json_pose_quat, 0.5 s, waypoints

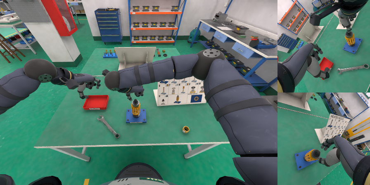R 490 28 249, 1 0 -100, 71 -70 0, 34, tips 15 22 125, 24 71 126, 6 71 126, -10 40 66, -22 40 59. L 466 239 308, 0 0 -100, -87 49 0, 38, tips 15 -10 114, 15 -83 115, 7 -44 74, -10 -40 66, -21 -39 60. Base. Head 0 48. Camera 129 0 683, 67 0 -74, 0 -100 0
{"right": {"position": [0.490, 0.028, 0.249], "rotation": [0.001, 0.923, 0.386, 0.004], "gripper": 0.034, "thumb": [0.015, 0.022, 0.125], "index": [0.024, 0.071, 0.126], "middle": [0.006, 0.071, 0.126], "ring": [-0.010, 0.040, 0.066], "little": [-0.022, 0.040, 0.059]}, "left": {"position": [0.466, 0.239, 0.308], "rotation": [0.002, -0.504, 0.864, 0.000], "gripper": 0.038, "thumb": [0.015, -0.010, 0.114], "index": [0.015, -0.083, 0.115], "middle": [0.007, -0.044, 0.074], "ring": [-0.010, -0.040, 0.066], "little": [-0.021, -0.039, 0.060]}, "base": [0.000, 0.000, 0.000], "head": [0.001, 0.837]}

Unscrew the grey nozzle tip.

{"right": {"position": [0.498, 0.021, 0.248], "rotation": [0.000, 0.951, 0.311, 0.002], "gripper": 0.035, "thumb": [0.015, 0.021, 0.125], "little": [-0.021, 0.040, 0.059]}, "left": {"position": [0.466, 0.239, 0.309], "ring": [-0.010, -0.040, 0.065]}}
